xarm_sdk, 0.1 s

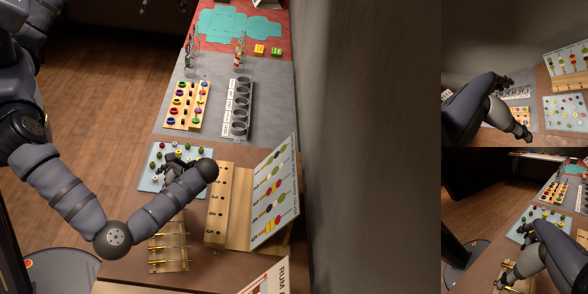R 423 -189 999, -56 11 -82, 20 98 0, 72, tips 15 -12 123, 16 105 124, 6 43 75, -10 40 66, -22 39 60. L 491 54 1453, 0 0 -100, -100 0 0, 96, tips 15 12 123, 21 -106 124, 4 -106 125, -13 -107 122, -28 -104 102. Base. Camera 195 -1145 1977, 31 71 -64, 94 -33 9
right.set_servo_cartesian([422.6, -189.1, 999.2, -180.0, -34.9, 168.5])
right.set_gripper_position(635)
right.move_thumb(15.1, -12.3, 123.0)
right.move_index(15.6, 105.5, 123.8)
right.move_middle(6.3, 43.4, 74.6)
right.move_ring(-10.1, 39.8, 65.9)
right.move_little(-21.7, 39.3, 59.6)
left.set_servo_cartesian([490.8, 53.9, 1452.9, 180.0, 0.0, -90.0])
left.set_gripper_position(850)
left.move_thumb(15.0, 12.0, 123.1)
left.move_index(21.1, -105.6, 124.2)
left.move_middle(4.0, -106.2, 125.3)
left.move_ring(-12.5, -106.9, 121.5)
left.move_little(-28.1, -104.4, 102.2)
base.move(0.0, 0.0, 0.0)

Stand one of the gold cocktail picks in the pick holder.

right.set_servo_cartesian([422.6, -188.8, 998.7, -180.0, -34.9, 168.4])
right.set_gripper_position(628)
right.move_thumb(14.9, -12.0, 123.1)
right.move_index(15.6, 104.5, 123.8)
right.move_middle(6.3, 43.4, 74.5)
right.move_ring(-10.1, 39.7, 65.9)
right.move_little(-21.4, 39.3, 59.5)
left.set_servo_cartesian([490.8, 53.8, 1452.9, 180.0, 0.0, -90.0])
base.move(-0.1, 0.0, 0.0)
